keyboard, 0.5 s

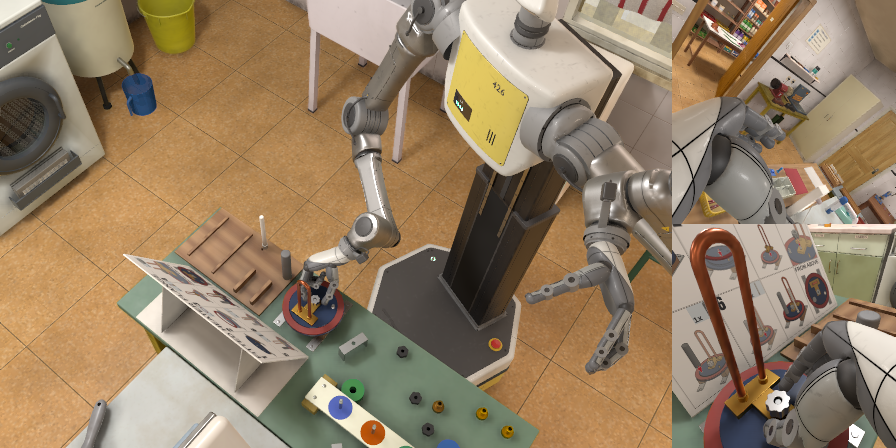R -13 1492 766, -13 80 -59, -98 0 22, 18, tips 15 26 134, 16 75 135, 7 47 80, -11 44 71. L 346 847 392, -81 22 -55, -57 -5 82, 104, tips 9 10 133, 25 -112 135, 6 -113 135, -11 -113 131. Base. Camera 2363, 2 83 55, 100 -3 0

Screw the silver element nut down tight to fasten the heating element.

R> a3 x7 thumb 1 5 0 index 0 -4 0
